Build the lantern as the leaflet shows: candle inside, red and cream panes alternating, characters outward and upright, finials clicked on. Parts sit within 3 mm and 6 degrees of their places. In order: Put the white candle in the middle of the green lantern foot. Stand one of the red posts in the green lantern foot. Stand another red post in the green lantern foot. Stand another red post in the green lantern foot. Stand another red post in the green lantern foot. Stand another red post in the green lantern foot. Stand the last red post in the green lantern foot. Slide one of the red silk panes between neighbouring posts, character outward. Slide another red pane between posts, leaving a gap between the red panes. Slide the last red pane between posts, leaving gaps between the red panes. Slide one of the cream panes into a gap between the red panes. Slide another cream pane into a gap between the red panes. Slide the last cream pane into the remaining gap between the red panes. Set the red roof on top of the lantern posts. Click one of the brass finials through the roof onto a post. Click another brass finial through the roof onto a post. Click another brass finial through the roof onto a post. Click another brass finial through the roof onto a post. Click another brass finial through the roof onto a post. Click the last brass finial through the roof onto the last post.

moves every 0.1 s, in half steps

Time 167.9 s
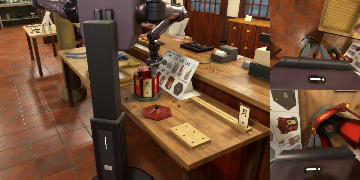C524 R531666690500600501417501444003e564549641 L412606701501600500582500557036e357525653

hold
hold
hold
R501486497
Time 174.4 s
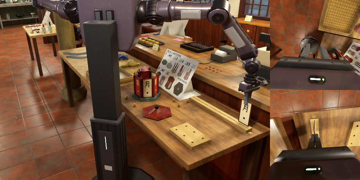C524 R649663560500600500412500453002e595538551 L412606700501600500582500557036e357525653

hold
R494496501
R479490512500504500500
R460484528500508500500
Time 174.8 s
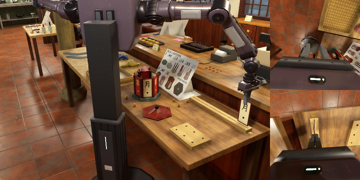C524 R647662562500600500411500454002e595537550 L412606700501600500582500557036e357525653

R443478543500510500500
R431474554500510500500
R425470561500512500500
R423468565500514500500e486486476
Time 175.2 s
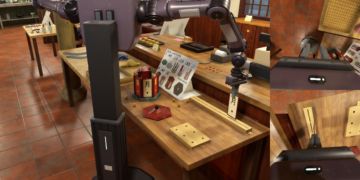C524 R633657574500600500407500462002e592532544 L412606700501600500582500557036e357525653

R423470565501514502500e488496479
R423470565501514502500e493500486
R422470563500514500500 Le502502504
R420470564500514500500
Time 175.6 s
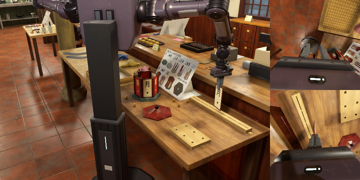C524 R616650589500600500404500473002e589531540 L412606701501600500582500557036e357525653

R420472564500514500500
R423470565501514502500
R422470563501514502500
R420470564500512500500
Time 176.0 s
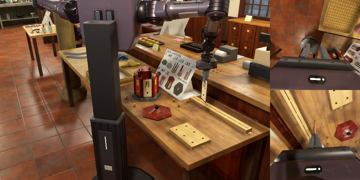C524 R599644603500600500401500483002e591532542 L412606701501600500582500557036e357526653

R422472563500512500500
R422472563500514500500
R422470563500514500500
R423470565500514500500
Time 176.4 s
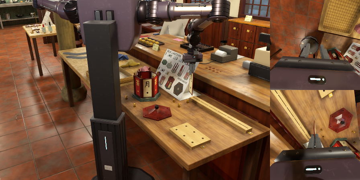C524 R581637618500600500400500493002e596537552 L412606701501600500582500557036e357526653

R423470565500514500500
R422470563500514500500
R422470563501514502500
R423470562501514502500e505522605
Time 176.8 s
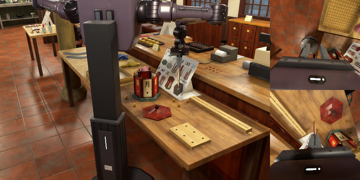C524 R564631632500600500400500504002e600544571 L412606701501600500582500557036e357526653

R422470563500514500500e499504616
R422470563500514500500e490486621
R422470563500514500500e480472619
R422472563500514500500e469460618
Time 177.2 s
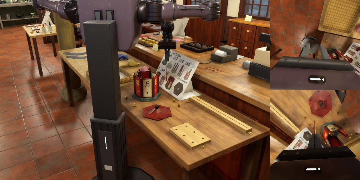C524 R547624647500600500401500515002e597542597 L412606701501600500582500557036e357526653

R422474563500514500500e457450612 Le504492503
R422476563501514502500e445444605
R422480563501514502500e436442596 Le502506504
R422488563501514502500e422444592
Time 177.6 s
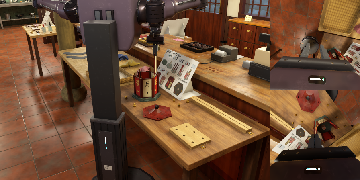C524 R529619662500600500403500526002e586529621 L412606701501600500582499557036e357526653

R422496563500514500500e416452583
R421498566502514499500e416474574
R423498565503514501500e418494565
R425500561501514502500e416488555
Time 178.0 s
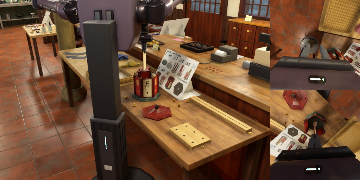C524 R511619678500600500407500536002e567523638 L411606701501600500582500557036e357526653

R436500551501512502500e424494544
R449502541503510501500e438504533
R469512524
R487520509500502500500
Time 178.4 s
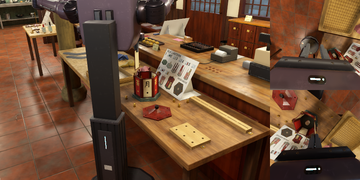C524 R499621687500600500410500543002e554522645 L411606701501600500582500557036e357526653

R498514501
R502504499
hold
hold
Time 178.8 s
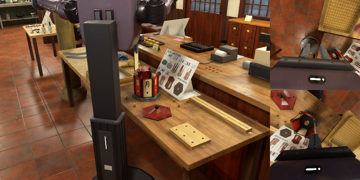C524 R499623688500600500410500543002e552524646 L412606701501600500582500557036e357526653

hold
hold
R505498496
R506500495
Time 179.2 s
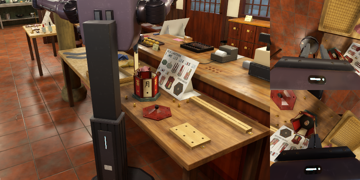C524 R499623688500600500410500543002e553524646 L411606701501600500582499557036e357526653

hold
R502498495
hold
hold
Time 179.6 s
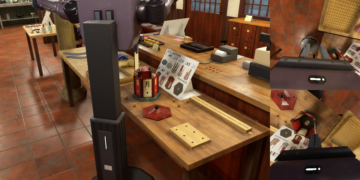C524 R499623688500600500410500543002e553524646 L412606701501600500582500557036e357526653

R501504497
R501510497
R501518497
R501524497
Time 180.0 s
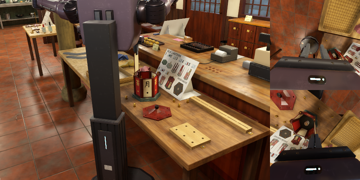C524 R499626688500600500410500543002e552525646 L412606701501600500582500557036e357526653

R503524496
R503520496
R500524496
R501534497
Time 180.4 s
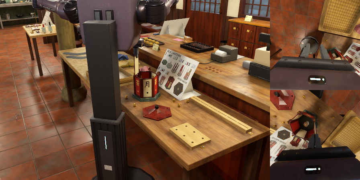C524 R499631688500600500410500543002e552529647 L412606701501600500582500557036e357526653

R503550496
R501566497
R501578497
R501582497
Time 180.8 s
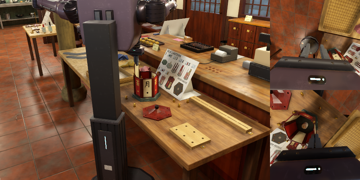C524 R499648688500600499410501543002e549538649 L412606701501600500582500557036e357526653

R503582496
R500574496
R501558497e480536501
R503542496e479526503
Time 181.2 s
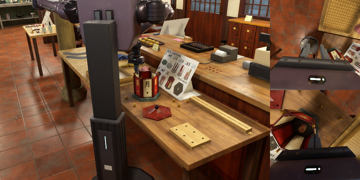C524 R499663688500600500410500543002e545548649 L412606701501600500582500557036e357526653

R501526497e488518499
R500516496e489514501
R501506497
hold
hold
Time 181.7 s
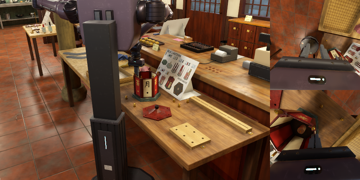C524 R499666688500600500410500543002e544550650 L412606701501600500582500557036e357526653

R503502496500502500524
hold
hold
hold
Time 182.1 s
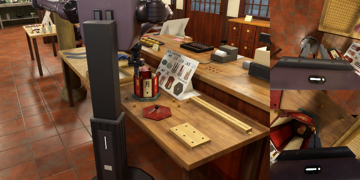C524 R499666688500600500410500544007e544550649 L412606701501600500582500557036e357526653

hold
hold
R501494497
R501478497
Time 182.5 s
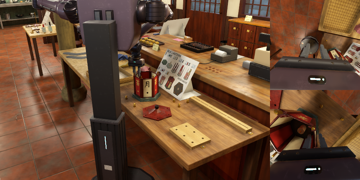C524 R499666688500600500410501544026e544550649 L412606701501600500582500557036e357526653

R501460497
R501444497
R503434496
R503424496
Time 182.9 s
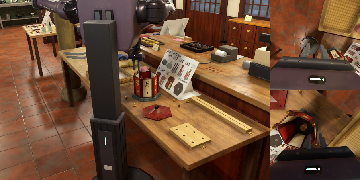C524 R499653688500600500410500544026e547543649 L412606701501600500582500557036e357526653

R500420496
R501428497e512454497
R501440497e507460496
R503454496
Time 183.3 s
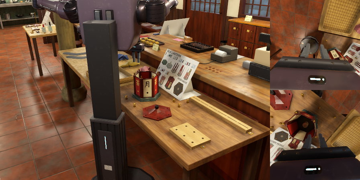C524 R499638688500600500410500544026e551533648 L412606701501600500582499557036e357526653

R501466497
R501482497
hold
hold
hold
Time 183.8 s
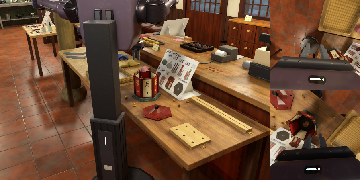C524 R499635688500600500410500544026e551531648 L412606701501600500582500557036e357526653

B497506500
B493516499
B488527498
R489496496 B485536498
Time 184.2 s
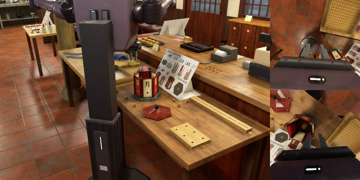C524 R492635686500600500410500544026e544531646 L404606700500600500582500557036e350526652

B482543497
B480548497
B479549497
B480546497
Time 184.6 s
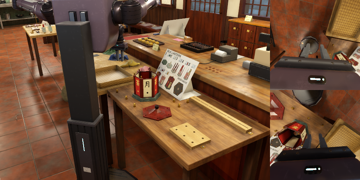C524 R467634684501600500411501545026e523531643 L380606698501600500583499556036e328526651

B482540497
B486533498
B490524499
B494513499
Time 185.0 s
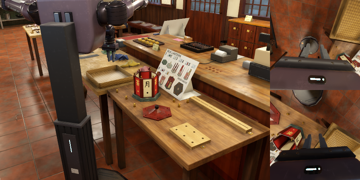C524 R454634682501600500411501546026e507531641 L367606696501600500583499555036e313525650

hold
hold
hold
hold
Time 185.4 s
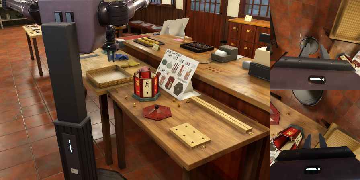C524 R456635682500600500411500546026e506531640 L369606697500600500583500555036e312525650

hold
hold
hold
hold
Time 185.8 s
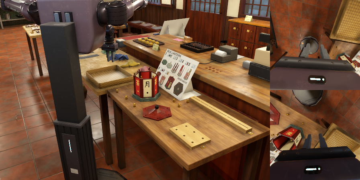C524 R454634682501600500411501546026e506531641 L367606696501600500583499556036e311526649

hold
hold
R501502497 L501502497
R498512496e495516503 L498512496e502512504
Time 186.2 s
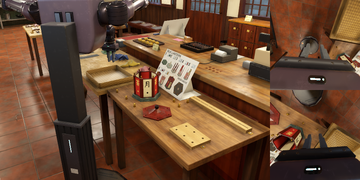C524 R455635682500600500411500546026e506531641 L368606697501600500583500555036e312526650

R498526496e496530502 L498526496e504526503
R501538497e496542502 L500538496e505538504
R504548498e495548503 L503548496e505542506
R504548498e495548503 L504546498e505542506
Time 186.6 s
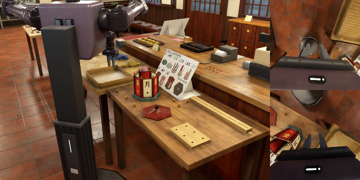C524 R454644682500600500411500546026e505539641 L367615696501600500583499555036e312534650

R503546496e496548502 L501544497e505542504
R501542497e496546502 L500542496e502542504
R500534496e496540502 L500534496e502538504
R501530497e496536502 L501532497e505532504
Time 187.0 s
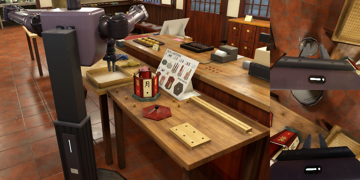C524 R454654682500600500411500546026e505549641 L367626696501600500583499555036e312543650

R503536496e496540502 L503536496e505536504
R503536496e496540502 L503536496e505540504
R501526497e498534501 L503526496e504536503
R501512497 L501510497e505520504
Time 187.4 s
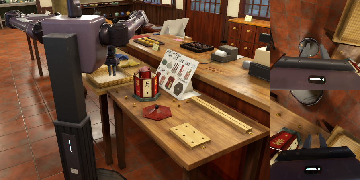C524 R454661682500600500411500546026e506557641 L367633696501600500583500555036e312552650

hold
hold
hold
hold
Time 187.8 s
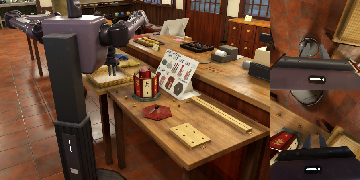C524 R454661682500600500411500546026e506557641 L367633696501600500583500555036e312553650

R519506481500504500500
R540512464500508500500
R559518449500510500500
R571522437500512500500
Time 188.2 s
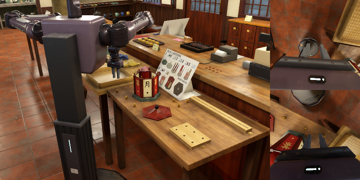C524 R464664673501600500414501551026e514558637 L367633696501600500583500555036e312553650

R577524431500514500500 L503498496
R577526431500514500518
R576526429500514500500e563504447
R576524429500514500500
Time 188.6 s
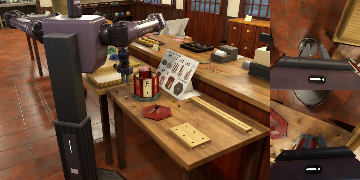C524 R481670658500600500420500560033e530560625 L367633696501600500583499555036e312552650

R577524431500514500500e564518429
R579526430500514500500e566534414
R580526427500514500500e564538402
R580526427500514500500e550530400
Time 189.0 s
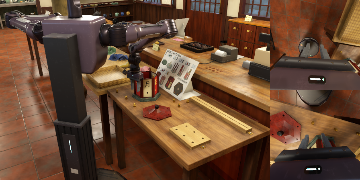C524 R498676643500600500428500569044e545566606 L367633696501600500583500555036e312553650

R579526430500514500500e542522398
R577526431500514500500e530520397
R576524429500514500500e522514394
R577524431500514500500e514510396
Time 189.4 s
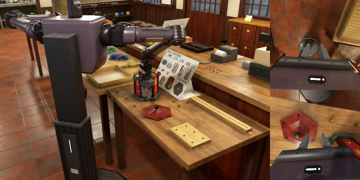C524 R516682627500600500435500576044e552570581 L367633696501600500583500555036e312553650

R573524436500514500500
R565520442500512500500
R549516455500508500500
R534510469500506500500
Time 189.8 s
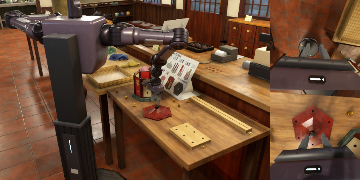C524 R529686616499600500442500581044e553570563 L368633696501600500583500555036e312553650

R518506482499504498500
hold
hold
hold
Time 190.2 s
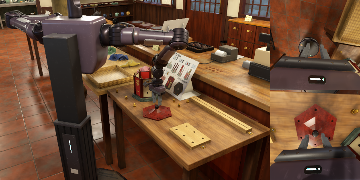C524 R530687615500600499443501582044e552570561 L367633696501600500583500555036e312553650

hold
hold
R498498501
R496498502
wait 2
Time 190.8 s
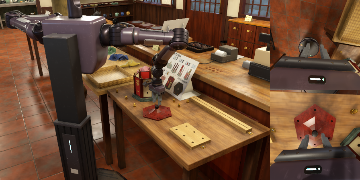C524 R530687615500600499443501582044e553570562 L367633696501600500583500555036e312553650

hold
R498520496
R498538496
R500542496
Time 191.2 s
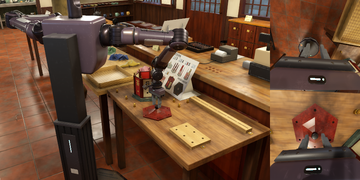C524 R530692615500600499443501582044e553571565 L367633696501600500583500555036e312553650

R499536498
R499520498
hold
R499498498503500501500
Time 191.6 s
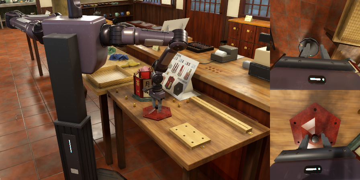C524 R530696615500600500443500582044e553573568 L367633696501600500583500555036e312553650

R499498498503500501468
R498498496500500500500
hold
hold
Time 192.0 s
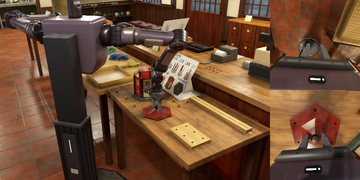C524 R530696615500600500443500582043e553573567 L367633696501600500583500555036e312553650

hold
hold
hold
hold
R499498498
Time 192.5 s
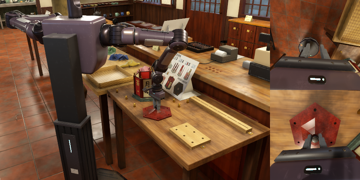C524 R530696615500600500443500582025e553573567 L367633696501600500583500555036e312553650

R499488498
R500478500
R500476500
R498478496
